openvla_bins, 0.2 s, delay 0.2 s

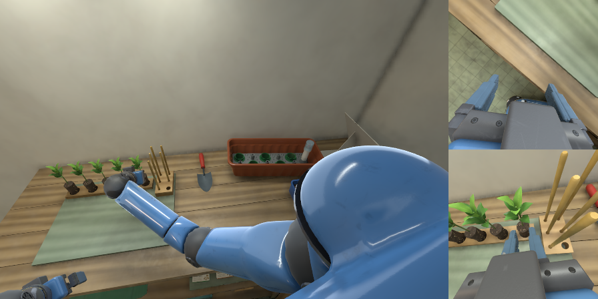R -367 108 824, -16 -3 99, 98 -15 15, 24. L -446 387 529, -26 43 86, 78 -43 45, 94. Base. Camera 792, 0 -73 -68

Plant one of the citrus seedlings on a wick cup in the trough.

128 128 128 127 127 128 64 128 128 128 128 128 128 255 128 128 128
